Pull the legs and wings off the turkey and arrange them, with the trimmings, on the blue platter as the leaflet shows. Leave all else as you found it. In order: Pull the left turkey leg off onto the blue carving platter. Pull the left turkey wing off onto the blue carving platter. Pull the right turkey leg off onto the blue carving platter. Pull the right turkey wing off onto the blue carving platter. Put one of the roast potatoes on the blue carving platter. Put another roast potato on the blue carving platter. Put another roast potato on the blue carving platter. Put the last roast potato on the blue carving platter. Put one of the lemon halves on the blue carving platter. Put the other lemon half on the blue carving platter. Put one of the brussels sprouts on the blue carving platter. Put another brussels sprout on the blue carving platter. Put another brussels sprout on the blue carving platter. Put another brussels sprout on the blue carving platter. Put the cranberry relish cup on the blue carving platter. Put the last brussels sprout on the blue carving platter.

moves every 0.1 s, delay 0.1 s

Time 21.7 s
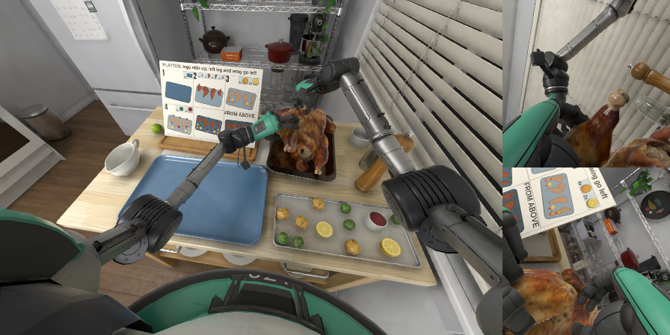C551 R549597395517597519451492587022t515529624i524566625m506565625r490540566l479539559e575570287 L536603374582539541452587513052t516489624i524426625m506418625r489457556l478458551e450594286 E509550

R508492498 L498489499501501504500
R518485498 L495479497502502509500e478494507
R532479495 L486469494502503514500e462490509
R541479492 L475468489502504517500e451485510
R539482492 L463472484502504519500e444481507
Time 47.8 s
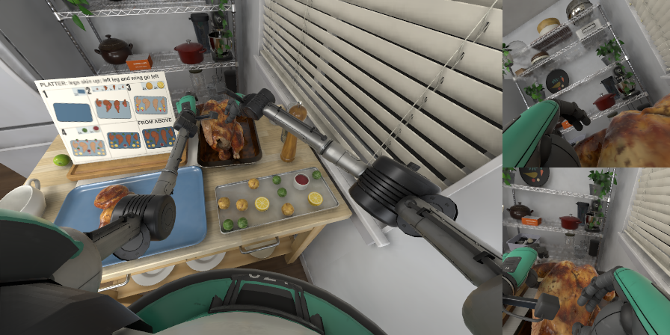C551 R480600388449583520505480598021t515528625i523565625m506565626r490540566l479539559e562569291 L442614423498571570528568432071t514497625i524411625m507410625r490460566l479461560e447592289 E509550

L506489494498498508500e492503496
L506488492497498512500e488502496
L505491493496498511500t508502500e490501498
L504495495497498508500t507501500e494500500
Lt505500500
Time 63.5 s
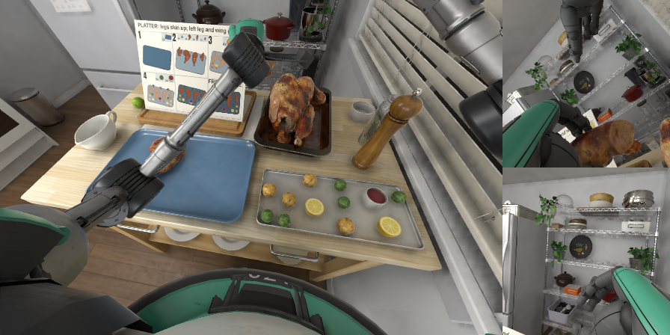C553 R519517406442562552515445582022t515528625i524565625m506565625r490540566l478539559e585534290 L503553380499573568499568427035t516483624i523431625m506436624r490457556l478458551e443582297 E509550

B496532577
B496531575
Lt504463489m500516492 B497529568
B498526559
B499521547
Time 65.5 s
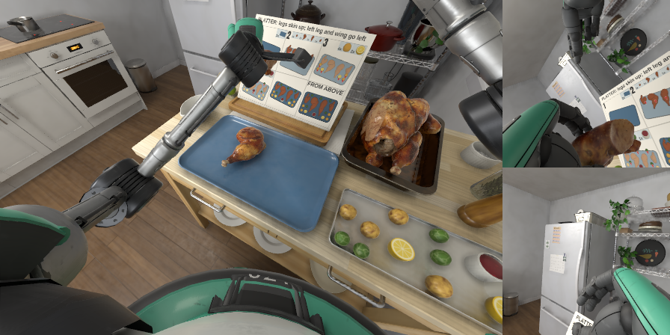C553 R519517406442562552515445582022t515528625i524565625m506565625r490540566l478539559e582534292 L503551380501572569497569428035t517483624i523431625m507436624r490457556l478458551e439582296 E509550

L469519508505512501500
L463531509505512500500
L463537509504510500500
L466541508503508500500
L469542508503508500500e465500472
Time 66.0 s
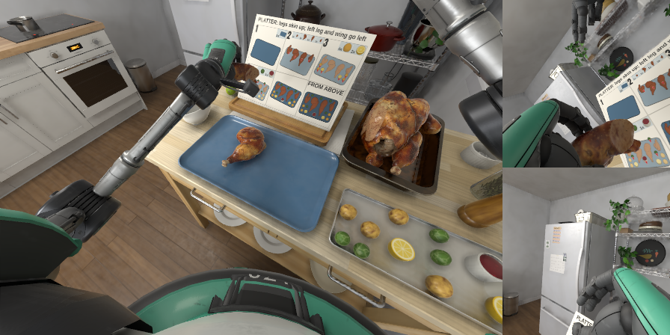C553 R519517406442563552514445582022t515528625i524565625m506565625r490540566l478539559e583534293 L488564384513567573484574435035t517483624i523431625m507436624r490457556l478458551e419586285 E509550

L471542508504508499500t501463489e471500474
L471543508504508499500e479501476
L474544507503508499500
L478542505503508499500
L486535503503508499500
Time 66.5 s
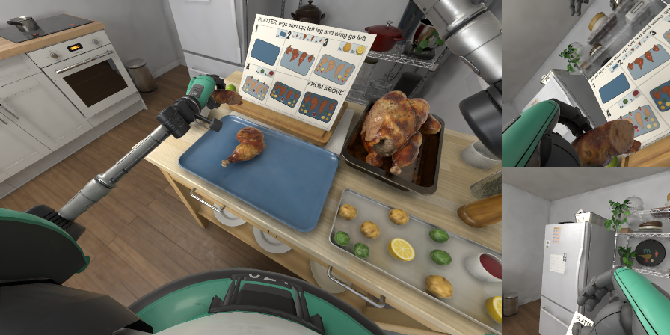C553 R519517406442562552515445582022t515528625i524565625m506565625r490540566l478539559e582534293 L473587389524563574475578442035t516483624i523431625m507436624r490457556l478458551e406586272 E509550

L493524501503506500500
L498511500
hold
L500499500
hold
L500499499500500499500
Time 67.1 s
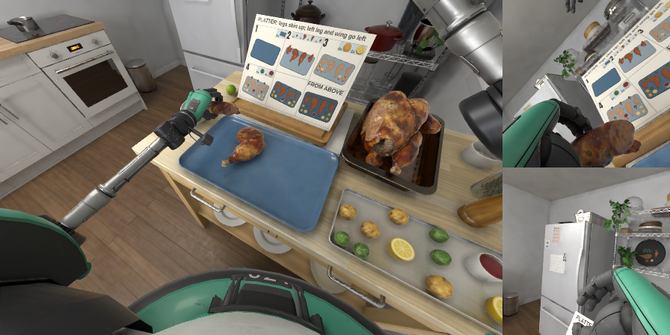C553 R519517406442562552515445582022t515528625i524565625m506565625r490540566l478539559e582534293 L471596389529560574472579446035t516483624i523431625m507436624r490457556l478458551e406589268 E509550

L500502498500498497500
L499506496501494495500t503463489i499515496m499517492
L498512492501490492500
L496515490501486490500
L495516489501485490500
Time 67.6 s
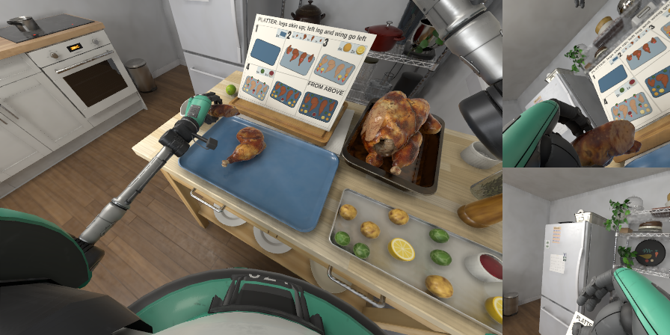C553 R519517406442563552515445582022t515528625i524565625m506565625r490540566l478539559e582534292 L469600387526557578488582444035t516483624i525431625m507436624r490457556l478458551e419600259 E509550

L495516490501486490500
L496516493501490493500
L498515496500494496500
L500509499500497499500
L500503500
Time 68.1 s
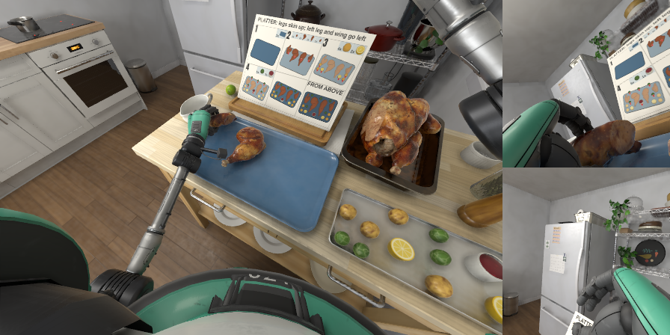C553 R519517406442562552515445582022t515528625i524565625m506565625r490540566l478539559e582534293 L467608384520554582505583444035t516483624i525431625m507436624r490457556l478458551e438608249 E509550

hold
hold
Lt504463489m498517491
hold
L500498500
hold
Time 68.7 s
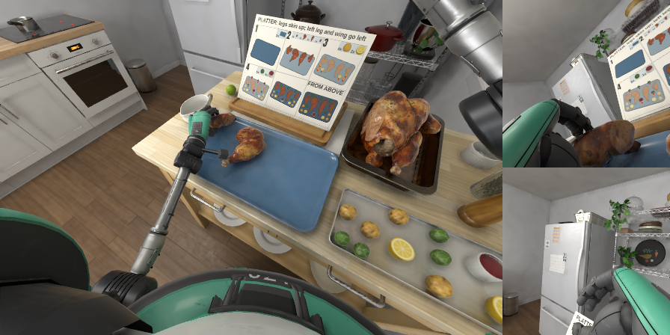C553 R519517406442562552515445582022t515528625i524565625m506565625r490540566l478539559e582534293 L467608384519554582505583444035t517483624i524431625m506436624r490457556l478458551e441608249 E509550

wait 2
Lt502480497i499508498m500508497
Lt499500500i500501500m500501500
Lt500501500i500499500m500499500
Lt500501500i500498500m500498500
Li500497500m500497500
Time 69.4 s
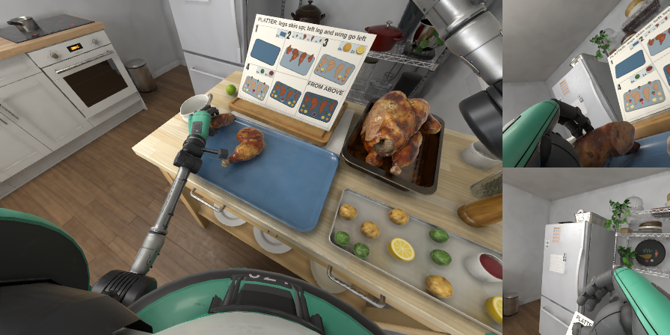C553 R519517406442562552515445582022t515528625i524565625m506565625r490540566l478539559e582534293 L467608384519554582505583444039t516487625i524431625m505436624r490457556l478458551e440608249 E509550

Lt500501499i500497500m500497500
Lt500503499i500491500m500488500r500502503l500501503
Lt499502499i500491500m500487501r500503504
Lt499500500m501489501r500502506l501502506
Lt498497500i499498500
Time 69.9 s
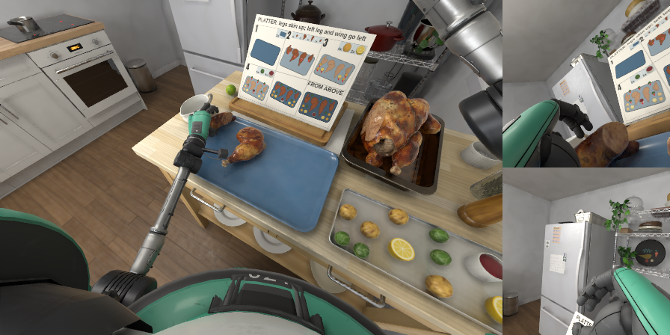C553 R519517406442562552515445582022t515528625i524565625m506565625r490540566l478539559e582534293 L467608384519554582505583444054t516491624i524421625m506423625r490459559l478459553e440608249 E509550

L498499496t498496500r500500503l500500503
L493498490t499495500r500500502l500500502
L488497485t499496500r500500502l500500502
L485497482t500496500r500500502
L485493483r500500502
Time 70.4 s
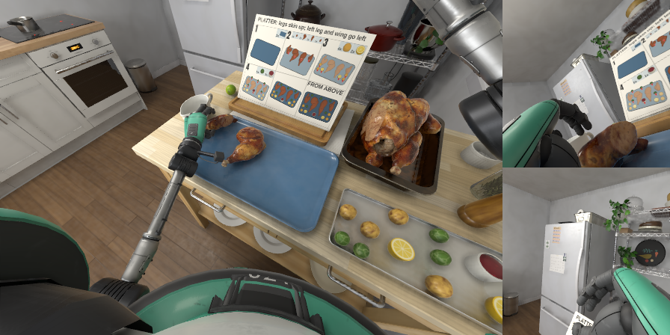C553 R519517406442562552515445582022t515528625i524565625m506565625r490540566l478539559e582534293 L464607380519554582505583444052t515487624i523420625m506420625r490460564l479460558e437608246 E509550

L488486485l500500501
L492473490t500500501
L497460495t500501500
L499450499e465488516
L500447500
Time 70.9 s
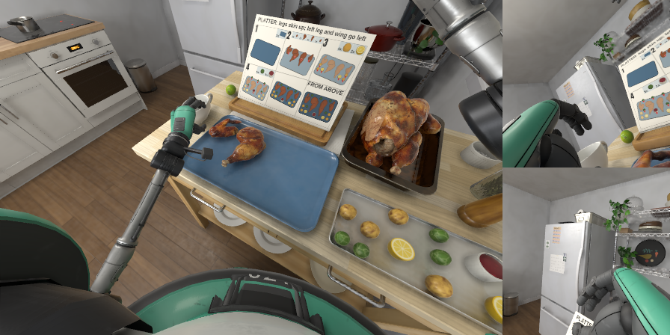C553 R519517406442562552515445582022t515528625i524565625m506565625r490540566l478539559e582534293 L459594374519554582505583444051t515486624i523420625m506420625r490460566l478460559e426606242 E509550

L500454500
L501467499
L501481499
L500491500
hold
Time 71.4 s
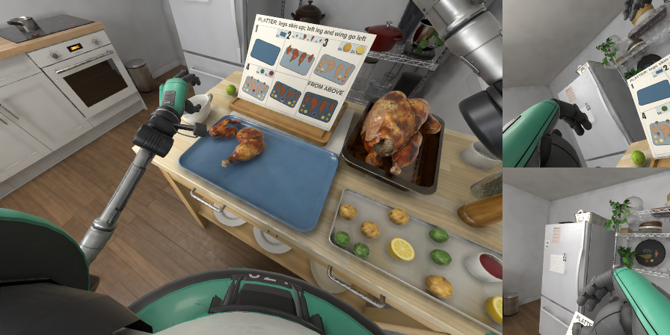C553 R519517406442562552515445582022t515528625i524565625m506565625r490540566l478539559e582534293 L459576374519554582505583444051t515486624i523420625m506420625r490460566l478460559e415600250 E509550

hold
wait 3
L500501500
hold
hold
hold
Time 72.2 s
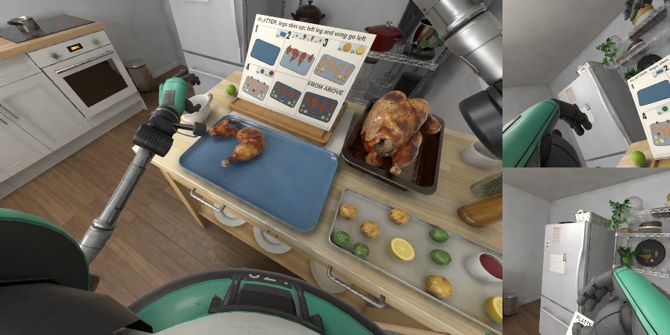C553 R519517406442562552515445582022t515528625i524565625m506565625r490540566l478539559e582534293 L459576374519554582505583444051t515486624i523420625m506420625r490460566l478460559e415600250 E509550

L501496500497500501500t500506500i500494500m500494500
L502493500493499502500t500511500i500489500m500488500
L506493502488498503500t500516500i500484500m500484500
L510497503484497503500t500515500i500486500m500486500
L514506503482497504500
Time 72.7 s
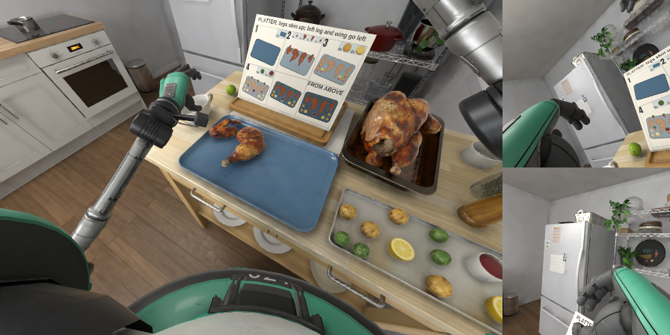C553 R519517406442562552515445582022t515528625i524565625m506565625r490540566l478539559e582534293 L461575375516564575504576435077t514499624i523407625m507407625r490460566l478460559e411597255 E509550

L518515503481497504500e508493530
L521524504481497504500e515497528
L522529505481497503500e521499526
L522534506481497503500e524501523
L520535507482497503500
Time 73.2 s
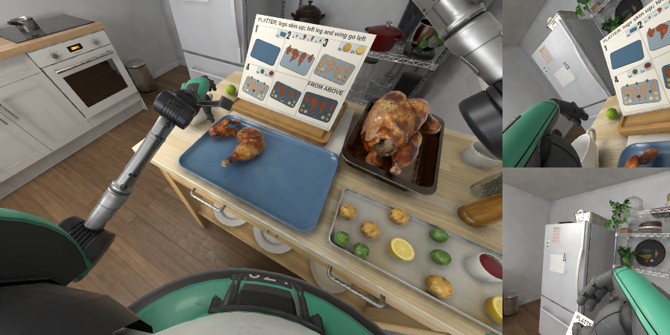C553 R519517406442562552515445582022t515528625i524565625m506565625r490540566l478539559e582534293 L471586376508586550504550414090t514506624i524401625m507401625r490460566l478460559e417595270 E509550

L517534507482497503500
L512530506483497502500
L507522505487497501500
L503514504491498501500
L501506502
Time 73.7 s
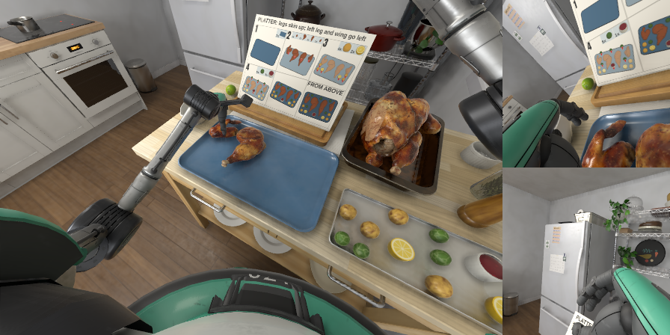C553 R519517406442562552515445582022t515528625i524565625m506565625r490540566l478539559e582534293 L477603378503597523508523403090t514506624i524401625m507401625r490460566l478460559e429594280 E509550

hold
L500499500500500500500
hold
L500500500
L501506502500500501500
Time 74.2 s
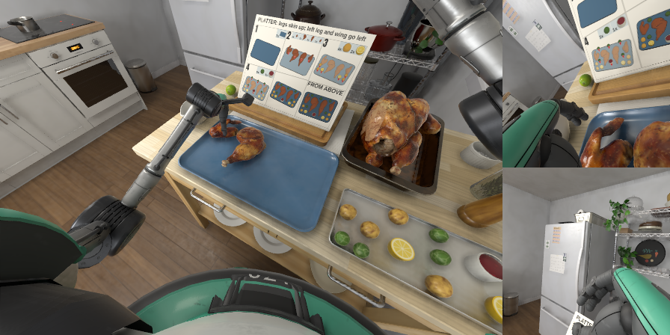C553 R519517406442562552515445582022t515528625i524565625m506565625r490540566l478539559e582534293 L478603379503598522508522403090t514506624i524401625m507401625r490460566l478460559e430594281 E509550

L502512505500500502500
L502515506501500502500
L502514505
L501514503
L500513503t501496500i500504500m500503500
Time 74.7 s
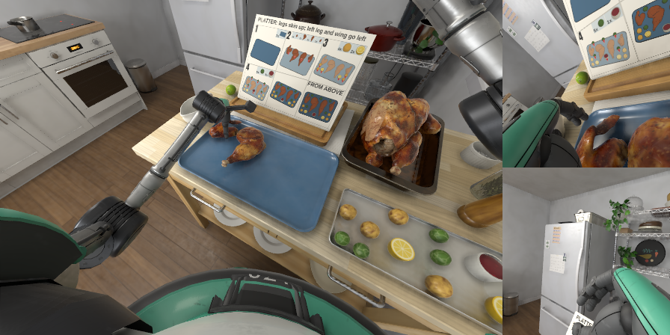C553 R519517406442562552515445582022t515528625i524565625m506565625r490540566l478539559e582534293 L478610381500597522507522403090t514506624i524401625m507401625r490460566l478460559e431594280 E509550

L500512503t501494500i500506500m500505500
L500509502i500506500m500505500
L500506501t500494500i500506500m500505500
Lt500494500i500506500m500505500
Lt500494500i500501500m500505500
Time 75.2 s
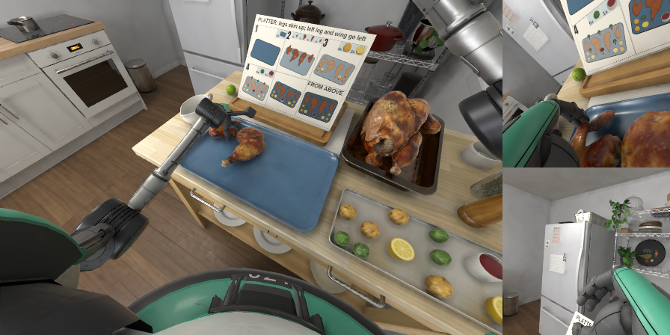C553 R519517406442562552515445582022t515528625i524565625m506565625r490540566l478539559e582534293 L478614382501597523507522403074t515498624i524409625m506408625r490460566l478460559e431595280 E509550

Lt500498500i500501500m500501500
Lt500494501i500504501m500502500r500500499l501500499
Lt500493501r500500497l501500497
Li500505500m500503500
Lr500500497
Lm500503500r500500497l500500498
Ll500500498
hold
Lr500499498l500499498
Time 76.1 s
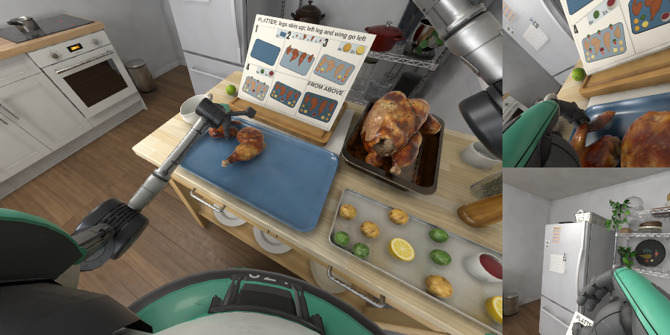C553 R519517406442562552515445582022t515528625i524565625m506565625r490540566l478539559e582534293 L478614382501597522507522403072t515497625i524410625m507409625r490460560l479460555e431595280 E509550

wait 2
L500499500500497500500
L500499501500494500500
L500499501500490501500
L500499502500487501500
L500499502501485500500
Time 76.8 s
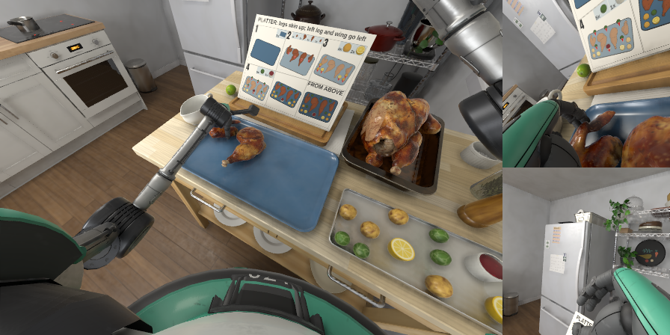C553 R519517406442562552515445582022t515528625i524565625m506565625r490540566l478539559e582534293 L478614382498598522517522404072t515497625i524410625m507409625r490459559l479459554e434595280 E509550

L500498503501484500500
L500499502500485500500
L500499502500486500500t502494500e513496508
L500499501500489501500
L499499501500493501500t501495500i499502500e502495507
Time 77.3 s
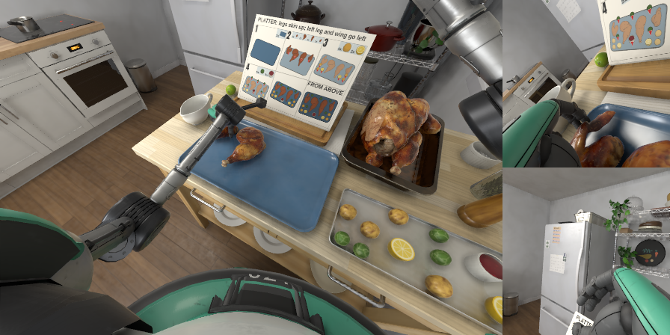C553 R519517406442562552515445582022t515528625i524565625m506565625r490540566l478539559e582534293 L478614384492597521543522413072t516497625i524410625m507409625r490459559l479459554e443594284 E509550

L500499500500497500500t500498500i500501500m500501500
Lt499500500i500499500m500499500
Lt499501500i500499500m500498500
Lt499502500i500498500m500497500
Lt499503500i500497500m500497500
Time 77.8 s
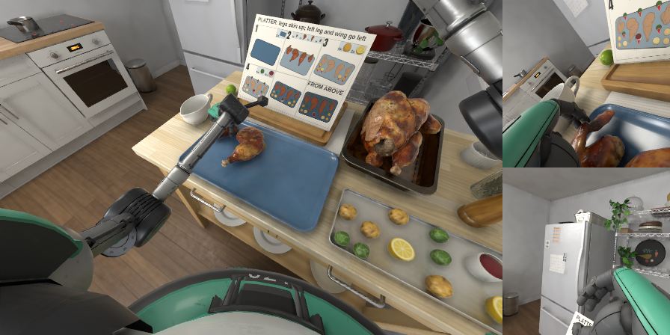C553 R519517406442562552515445582022t515528625i524565625m506565625r490540566l478539559e582534293 L478614384491597521545522414074t515498624i524409625m507408625r490459559l479459554e443593285 E509550

Lt499506500i500493500m500495500r500500501l500500501
Lt500504500i500493500r500500502
Lt500503500i500496500l500500503
Lr500500502
L500499500r500500502
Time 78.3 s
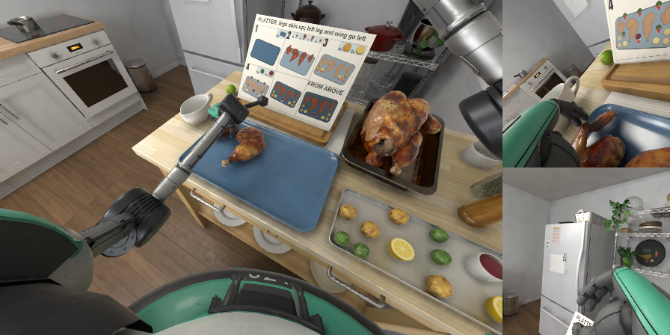C553 R519517406442562552515445582022t515528625i524565625m506565625r490540566l478539559e582534293 L478614384491597521545522414086t515504624i524401625m507403625r490459561l478459555e443593285 E509550

L500492498l500500502
L501483497r500500502
L502476496
L502471496r500500502l500501501
L501460498
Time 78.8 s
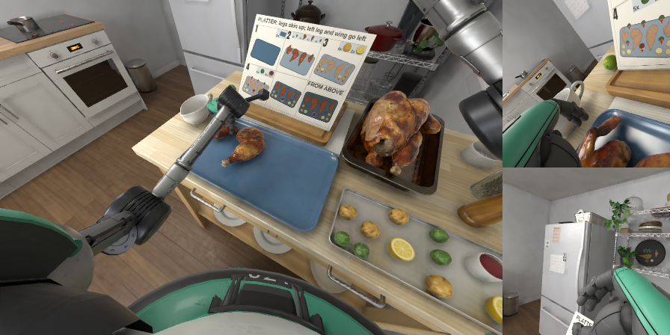C553 R519517406442562552515445582022t515528625i524565625m506565625r490540566l478539559e582534293 L478605382492597521545522414087t515504624i524402625m507403625r490459564l478460558e443592287 E509550

L500450499r500500502e500483519
L500445500r500501501l501500501e496476524
L500448500r500501501l501500501e497475523
L500459500
L500472499
